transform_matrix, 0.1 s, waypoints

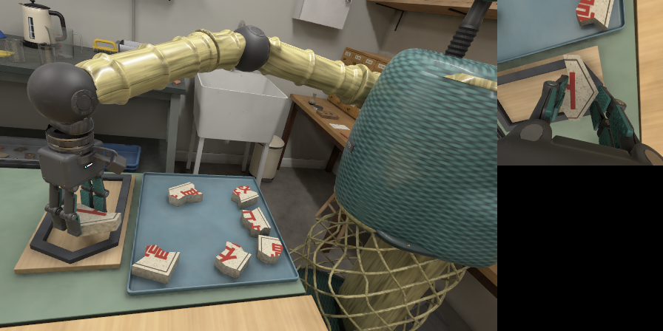R 776 384 913, 0 0 -100, 21 98 0, 49. Camera 506 764 1306, -3 -87 -49, -98 -8 21
matrix: -0.977 0.212 -0.003 0.776 0.212 0.977 -0.004 0.384 0.002 -0.005 -1.000 0.913; gripper: 0.049

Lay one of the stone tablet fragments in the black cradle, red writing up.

matrix: -1.000 0.013 0.004 0.791 0.013 1.000 0.001 0.393 -0.004 0.001 -1.000 0.909; gripper: 0.036
